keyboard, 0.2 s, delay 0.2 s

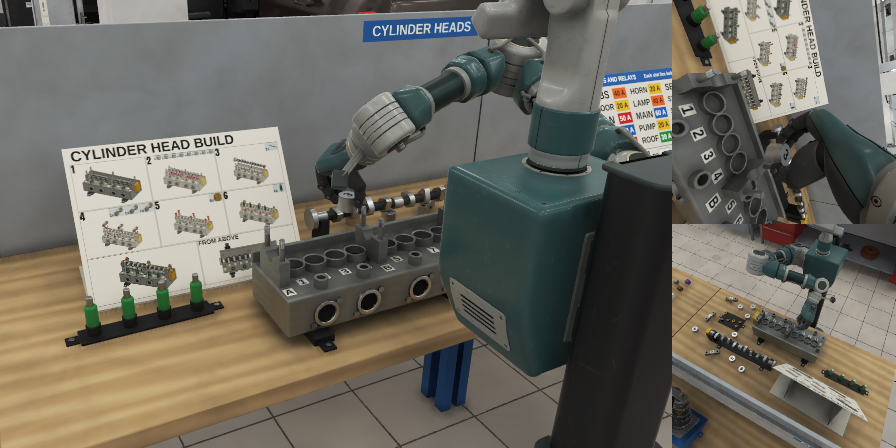R 31 426 1043, 24 87 42, -81 -6 58, 28, tips 15 24 124, 24 67 126, 6 67 125, -10 43 56, -22 42 51. Base. Camera 640, 1 42 91, 100 -3 0

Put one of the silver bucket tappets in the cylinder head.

> a4 f25 s2 x15
